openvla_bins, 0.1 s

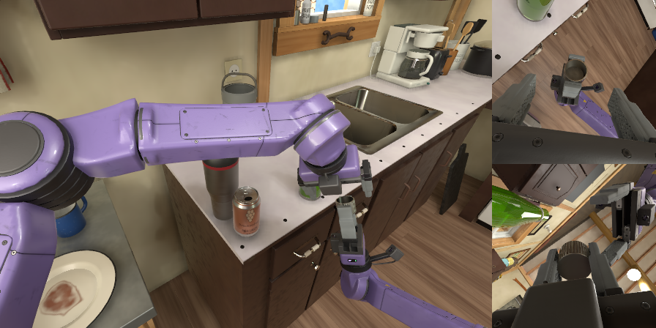R 224 95 559, -25 -94 -22, -40 31 -86, 38. L 188 53 502, 45 50 74, 88 -12 -45, 94. Camera 1424, 0 -80 -60

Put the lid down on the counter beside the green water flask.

128 128 128 128 128 128 0 132 133 135 128 128 128 254
